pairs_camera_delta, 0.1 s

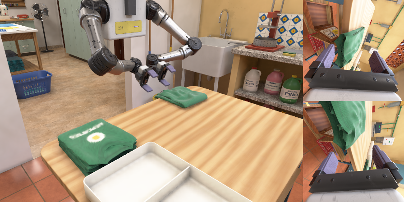R 1 -101 1237, 63 64 -44, 28 -72 -64, 94. L 109 -142 1329, 62 64 -45, 28 -72 -64, 94. Base. Camera 482, 1 -91 -42

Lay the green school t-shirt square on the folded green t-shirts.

R: position x=-4 y=+13 z=+9 rotation rx=-5.1 ry=+2.9 rz=-4.0 | L: position x=-3 y=+13 z=+7 rotation rx=-4.6 ry=+2.7 rz=-3.7 | base forward=+0 left=+0 turn_left=+0.0
